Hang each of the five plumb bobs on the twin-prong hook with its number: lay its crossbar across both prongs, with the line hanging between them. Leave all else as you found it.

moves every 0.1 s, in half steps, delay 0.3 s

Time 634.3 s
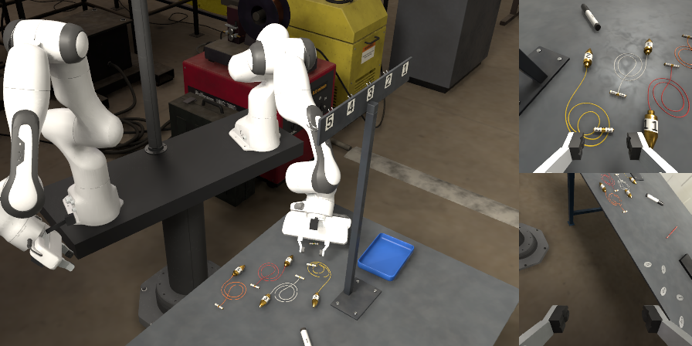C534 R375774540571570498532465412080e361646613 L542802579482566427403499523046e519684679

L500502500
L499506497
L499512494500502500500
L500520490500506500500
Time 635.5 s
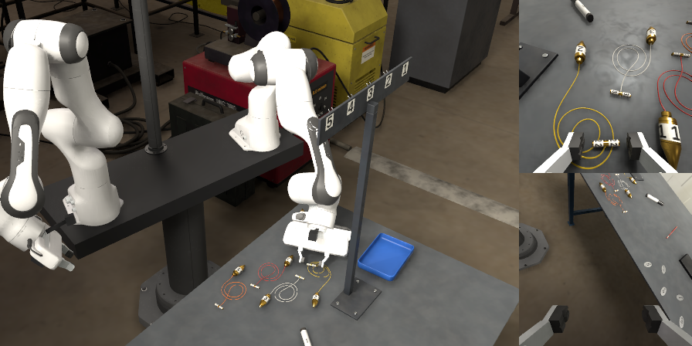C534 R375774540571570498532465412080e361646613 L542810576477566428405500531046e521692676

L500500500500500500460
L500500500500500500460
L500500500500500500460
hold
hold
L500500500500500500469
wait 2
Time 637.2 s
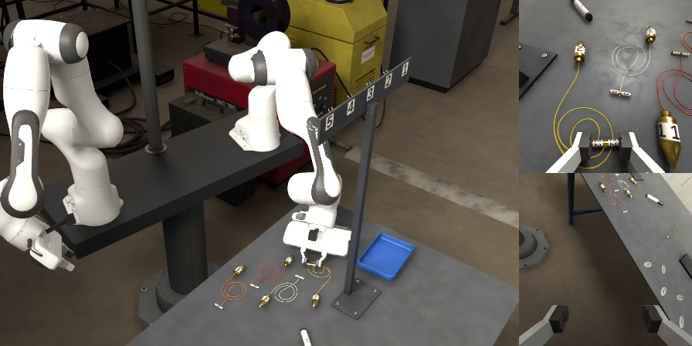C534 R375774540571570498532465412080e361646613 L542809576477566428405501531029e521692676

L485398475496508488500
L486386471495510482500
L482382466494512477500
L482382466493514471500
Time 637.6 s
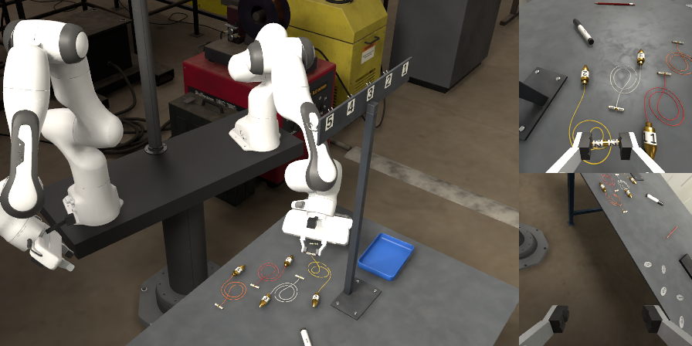C534 R375774540571570498532465412080e361646613 L541794573478565428406504533029e518684679

L484382467492516468500
L484382467492516468500
L484382467492516468500
L482382466492516468500
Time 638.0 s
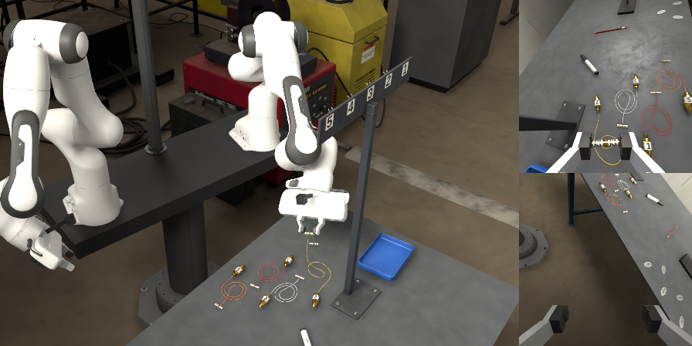C534 R375774540571570498532465412080e361646613 L537767565483566427413524542029e513673686

L484382467492516468500
L484382467492516468500e469482520
L484380467495516468500
L481382468496516466500
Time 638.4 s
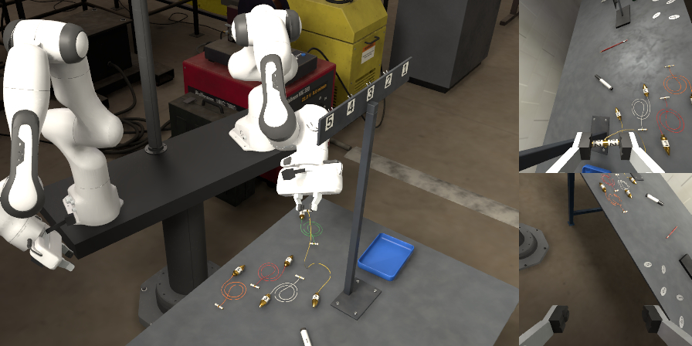C534 R375774540571570498532465412080e361646613 L534744559488566426425544550029e507666692

L484382467495516468500
L484388470495516468500
L488398475498516467500
L491412484498514467500
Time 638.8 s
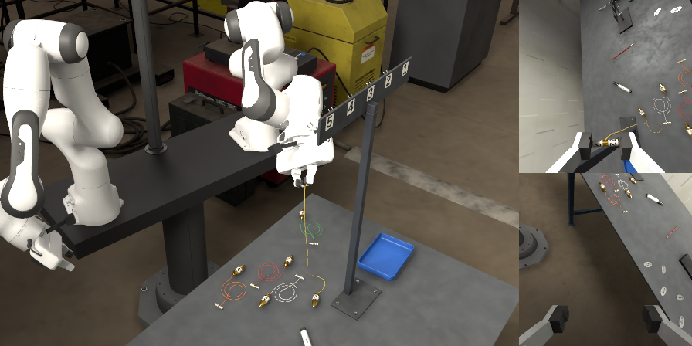C534 R375774540571570498532465412080e361646613 L530714551496566425449564558029e501663696

L496424492498514467500
L498436496500516468500
L499442497501514467500
L502444501501514467500
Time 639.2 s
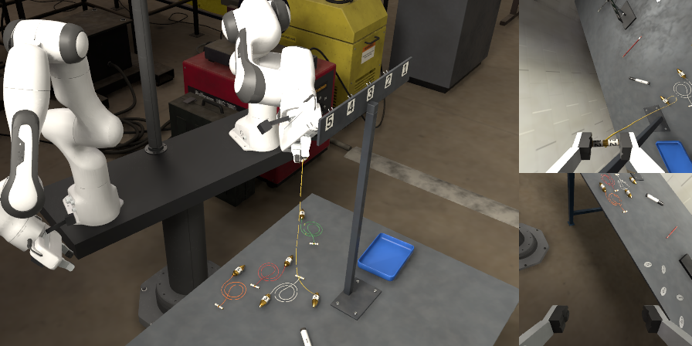C534 R375774540571570498532465412080e361646613 L527694546503565424471573562029e499662697

L499444502502514468500
L503442499505512467500
L501444496505512467500
L499442487505512467500
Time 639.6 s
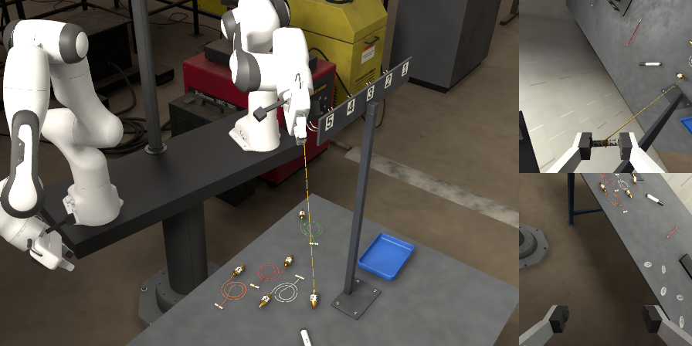C534 R375774540571570498532465412080e361646613 L527679546512564424502576565029e498662698

L499438480507510468500
L492442476510510468500
L486446481508510467500
L478458497510510468500
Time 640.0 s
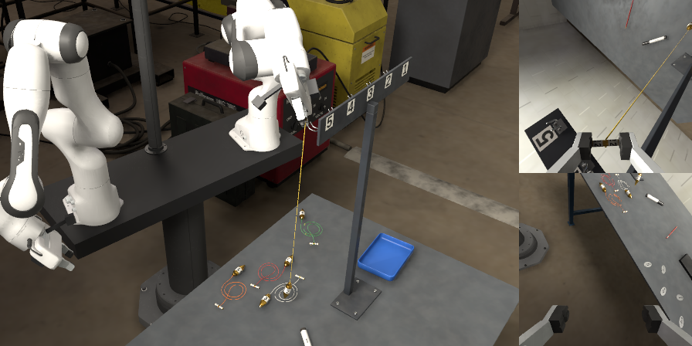C534 R375774540571570498532465412080e361646613 L527665544521564426527569567029e498663695

L474472514512508467500
L472484527512506467500
L478494533514504468500
L490500529519502469500
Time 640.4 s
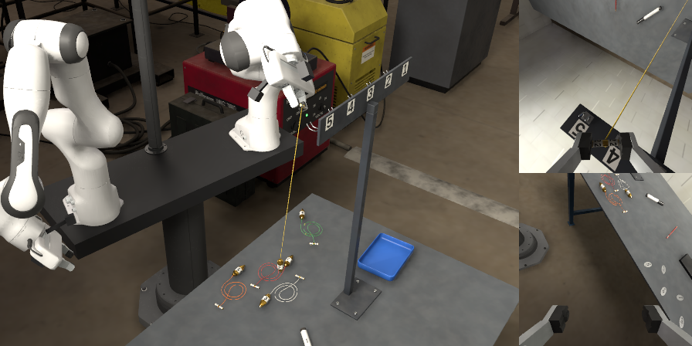C534 R375774540571570498532465412080e361646613 L524655542532564430548553570029e500672687

L501500520520500470500
L508502513522498471500
L512500508521498473500
L517502504519498479500
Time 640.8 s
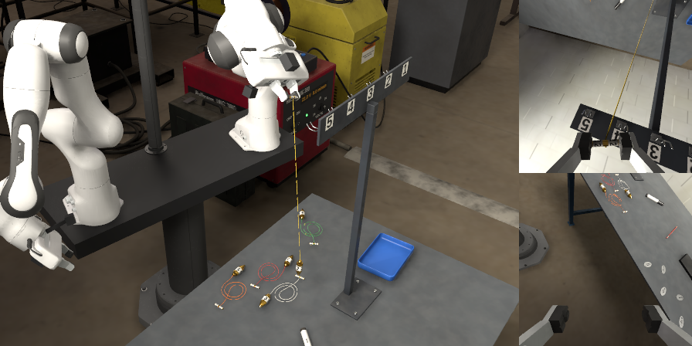C534 R375774540571570498532465412080e361646613 L520654548545563436561530573029e494667692

L518502502516496484500
L513500502510496490500
L507502500506498494500
hold
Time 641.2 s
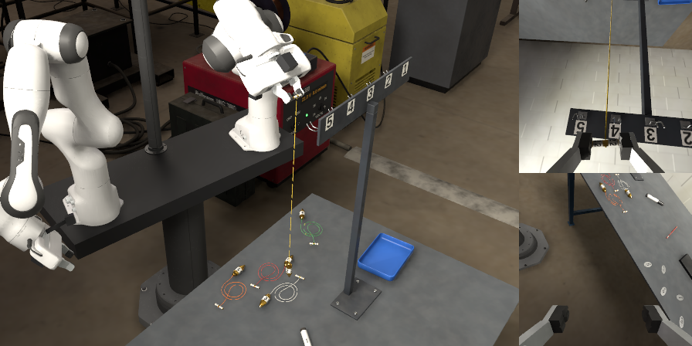C534 R375774540571570498532465412080e361646613 L523654550557562447564506577029e494672688

hold
hold
hold
hold
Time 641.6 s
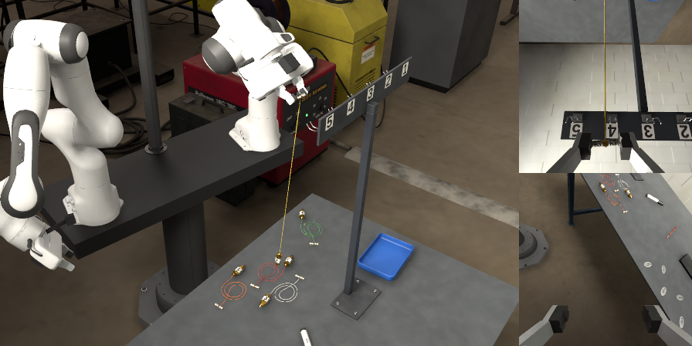C534 R375774540571570498532465412080e361646613 L525654550561562450563501578029e496677684

hold
hold
L500500500501500498500
hold
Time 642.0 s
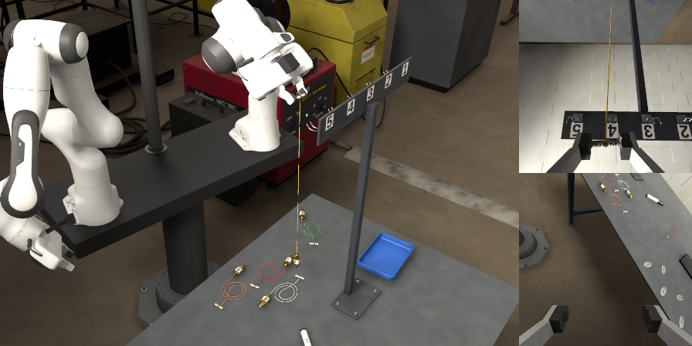C534 R375774540571570498532465412080e361646613 L524654550561562450563501578029e496677684

hold
hold
L500498500
hold
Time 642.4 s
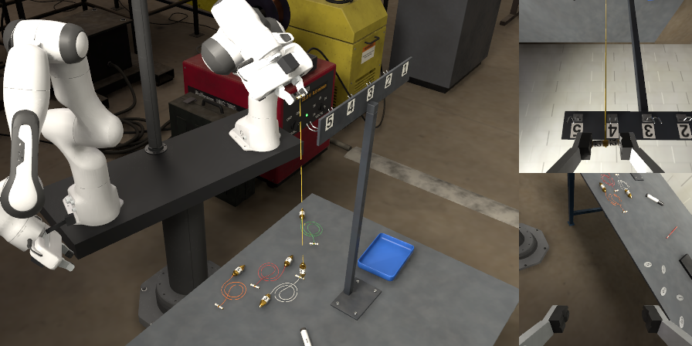C534 R375774540571570498532465412080e361646613 L524654550561562450563500578029e496677683

hold
hold
hold
hold
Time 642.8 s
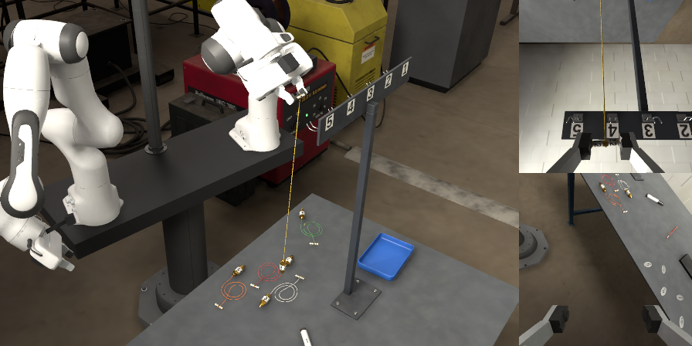C534 R375774540571570498532465412080e361646613 L524654550561562450563500578029e497678683

hold
hold
hold
hold
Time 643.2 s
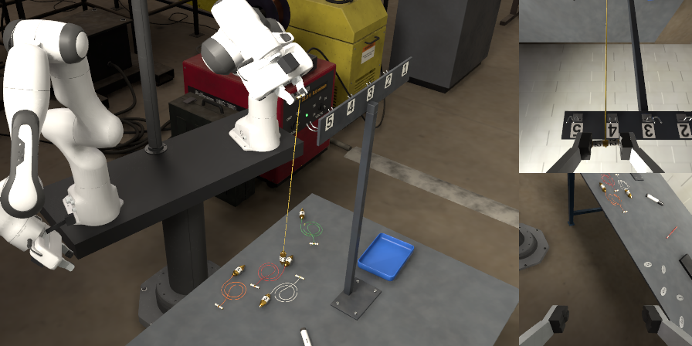C534 R375774540571570498532465412080e361646613 L524654550561562450563500578029e497678683

hold
hold
hold
hold
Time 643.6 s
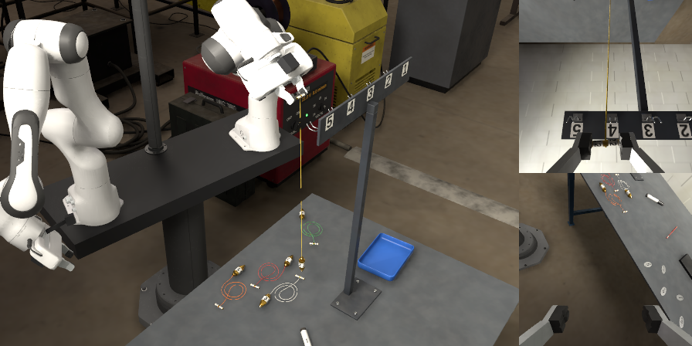C534 R375774540571570498532465412080e361646613 L524654550561562450563500578029e497678683

hold
hold
hold
hold
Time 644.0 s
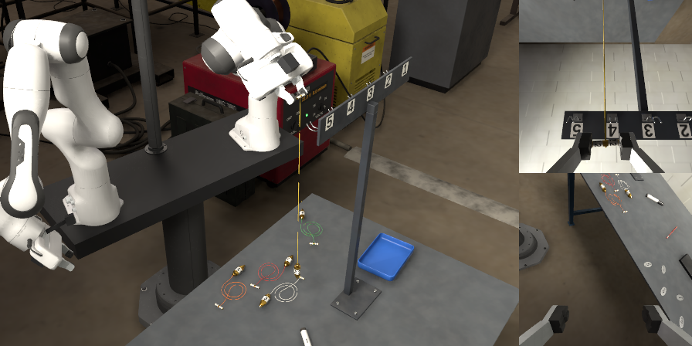C534 R375774540571570498532465412080e361646613 L524654550561562450563500578029e497677683

hold
hold
hold
hold
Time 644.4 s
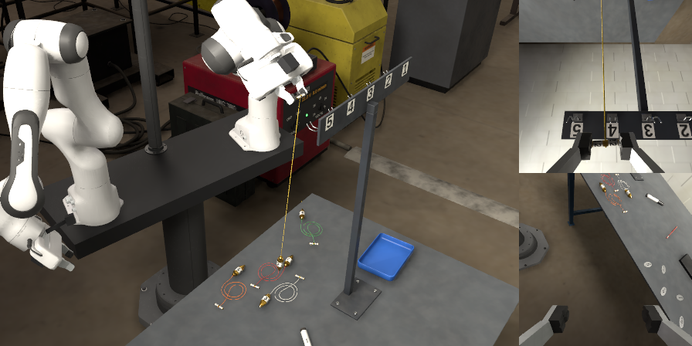C534 R375774540571570498532465412080e361646613 L524654550561562450563500578029e497677683

hold
hold
hold
hold
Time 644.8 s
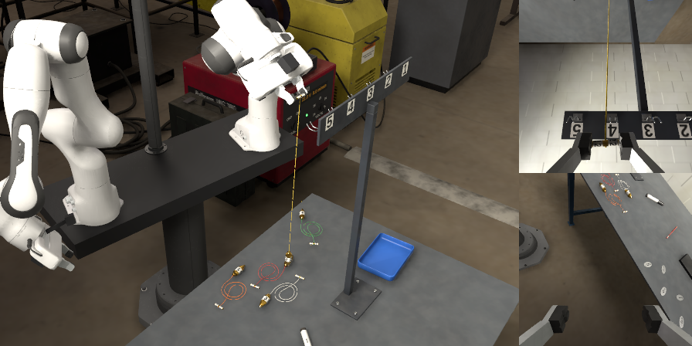C534 R375774540571570498532465412080e361646613 L524654550561562450563500578029e497677683

hold
hold
L507498504
L515498510
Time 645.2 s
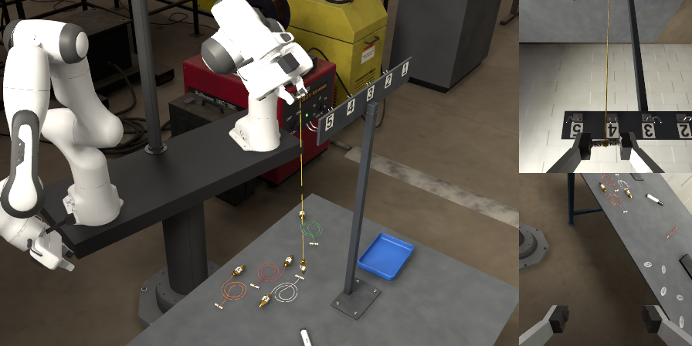C534 R375774540571570498532465412080e361646613 L524654550561562450563500578029e497678683

L524498518
L533500527e482448548
L541500532e487450551
L546498536
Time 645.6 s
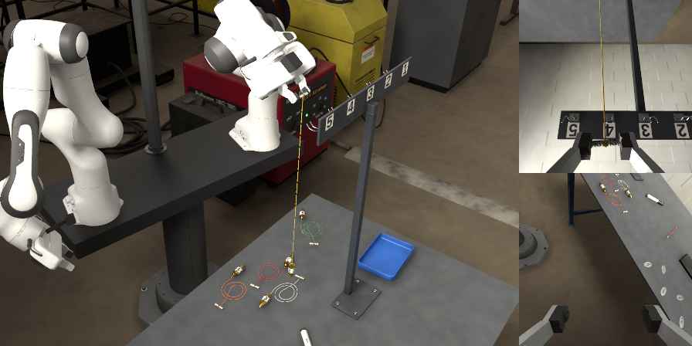C534 R375774540571570498532465412080e361646613 L527654552561562450563500578029e496674685

L547500537
L544500535
L544500535
L546500536
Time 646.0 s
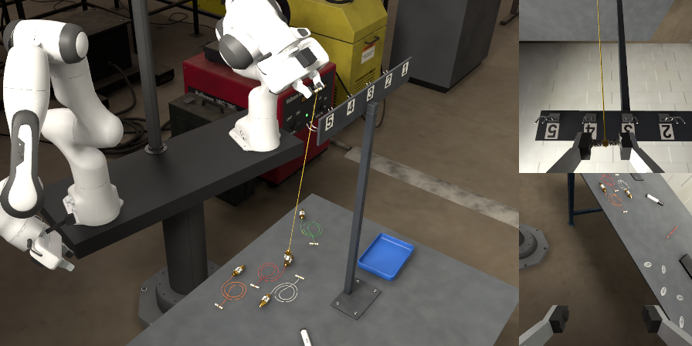C534 R375774540571570498532465412080e361646613 L536654559561562450563500578029e493664696

L546498536
L546498536
L546500536
L546500536
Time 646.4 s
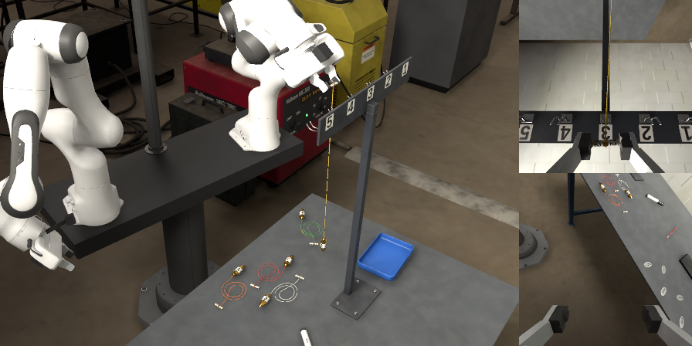C534 R375774540571570498532465412080e361646613 L546654567561562450563500578029e496656705

L542498531501500498500
L539500529
L527500521
L517500514
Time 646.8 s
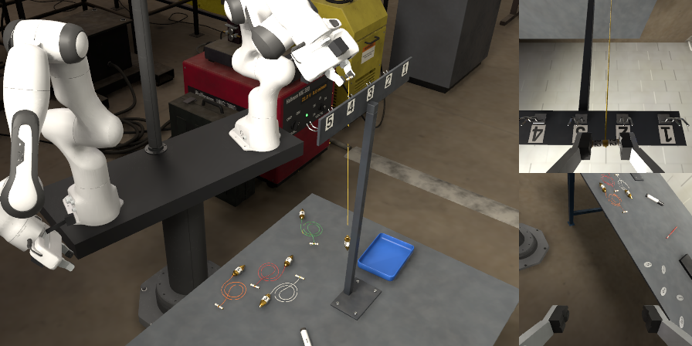C534 R375774540571570498532465412080e361646613 L557654575561561450563500578029e500652713

hold
hold
hold
L503498499
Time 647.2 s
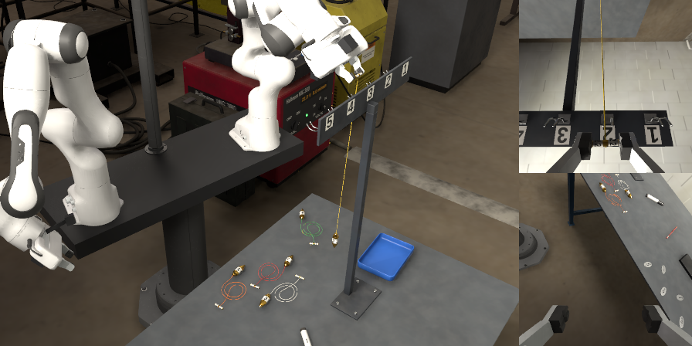C534 R375774540571570498532465412080e361646613 L562654579561561450563499578029e503649717

L507498497
L511500495
L513502492
L516500491499500502500
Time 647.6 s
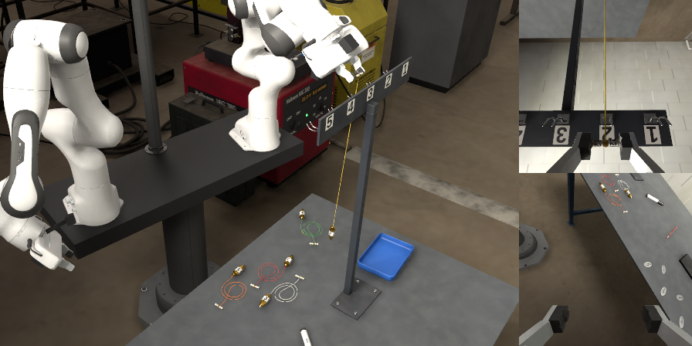C534 R375774540571570498532465412080e361646613 L562654579561561451563499578029e503650717

L515498488
L515500488
L515500488
L516504491
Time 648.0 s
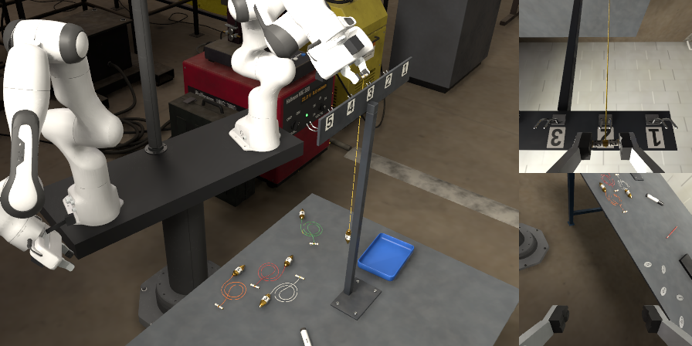C534 R375774540571570498532465412080e361646613 L565654577561562450563500578029e503651714

L512506489
L513510487
L513512487
L513512492
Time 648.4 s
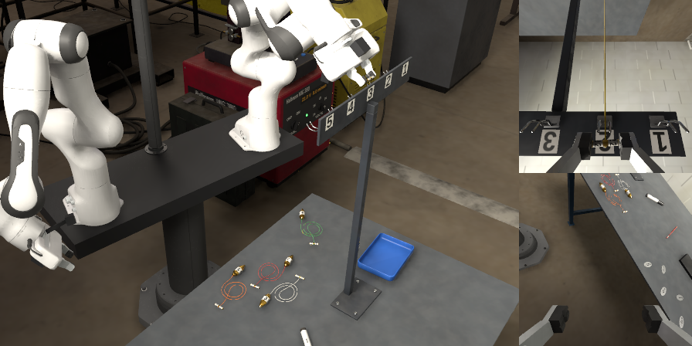C534 R375774540571570498532465412080e361646613 L569655575561562450563500578029e503653710

L509510494
L505508496
L501504498
L500502500
